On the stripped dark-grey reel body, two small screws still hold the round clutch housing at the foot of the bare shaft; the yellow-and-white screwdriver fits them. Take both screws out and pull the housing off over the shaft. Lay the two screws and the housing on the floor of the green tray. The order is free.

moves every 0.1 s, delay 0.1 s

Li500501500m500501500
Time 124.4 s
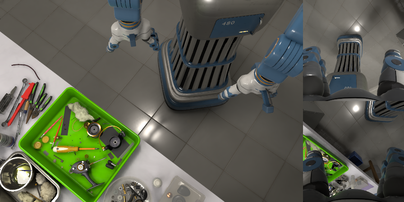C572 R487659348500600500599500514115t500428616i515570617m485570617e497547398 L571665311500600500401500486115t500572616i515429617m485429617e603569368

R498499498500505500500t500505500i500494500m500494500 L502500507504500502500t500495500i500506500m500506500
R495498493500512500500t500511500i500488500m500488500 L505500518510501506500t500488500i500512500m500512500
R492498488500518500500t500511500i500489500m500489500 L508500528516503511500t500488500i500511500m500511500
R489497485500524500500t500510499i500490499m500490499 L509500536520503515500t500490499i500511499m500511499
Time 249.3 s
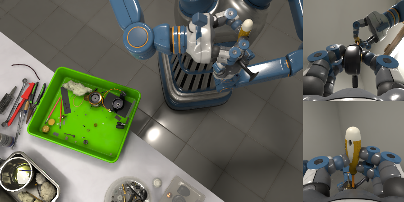C572 R548611323599486497500515401011t500483607i516517609m485515608e473609398 L557647330482402493414519453023t500523615i515478617m485478617e637674352

hold
hold
L500500501
hold
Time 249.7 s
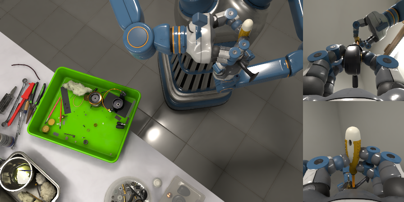C572 R548611323599486497500515401011t500483607i516517609m485516609e473609398 L557648330482402493414519453023t500523615i515478617m485478617e637674352

hold
R500499501500502500500 L498499501498489499500i490513492
R500499501501504500500 L497499501496477497500
R500499501501505500500 L495500501493466496500
R500499501501506500500 L494501500491457495500
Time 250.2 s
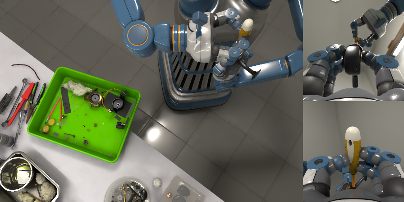C572 R548610323599486494496516401011t500483607i516517609m485516609e473608400 L557648330482402492423519438023t500523615i515478617m485478617e637675352

R500500500501508501500 L493501499491452495500
R500500501502508501500 L493500498490450495500e497503500
R500499501502508501500 L494500496490449495500e497502500
R500499501501508501500e507489516 L495501495490448495500e497503500
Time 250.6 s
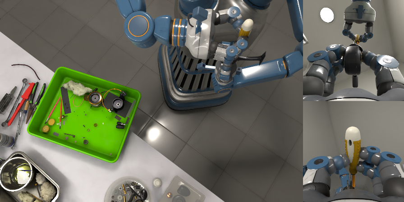C572 R548610323598487483486518403011t500483607i516517609m485516609e475604406 L554649330479402493484511402023t500523615i515478617m485478617e636677352

R500500501501508501500 L496501494490448495500
R501500501502508500500 L498500493490448495500
R500499501502508500500 L499500493490448494500
R500499501501509501500 L501500493490449494500
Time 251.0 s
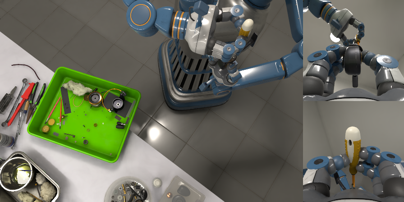C572 R549610323595489471473520406011t500483607i516517609m485516609e477601412 L552649327479403491559494419023t500523615i515478617m485478617e635679352

R500500501501509501500 L503499493490449495500
R500500501501508500500 L504499494490448496500
R499499502500508500500 L504499494490448495500
R499499503499509500500 L505499495490448495500
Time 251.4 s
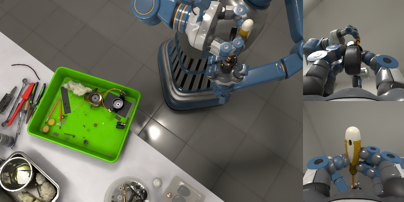C572 R549610323590490458461521410011t500483607i516517609m485516609e477600418 L553649324479403489597480487023t500523615i515478617m485478617e636681353

R499500504499509499500 L507498497490449495500
R499500504499509499500 L507498498491449495500
R499499503498509499500 L508498500490448495500
R499499504498509499500e491511510 L508498502490448495500
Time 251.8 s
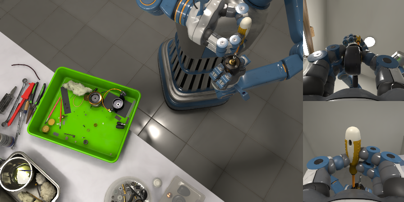C572 R548610325584489446449520416011t500483607i516517609m485516609e474604424 L556649322480403487575477562023t500523615i515478617m485478617e638684355

R498500505498509498500e491512510 L507497503490449496500
R498500505498509498500e491512508 L506498504489449496500
R499500504498509498500 L505498505489448495500
R499500504499509498500 L505497506490448495500
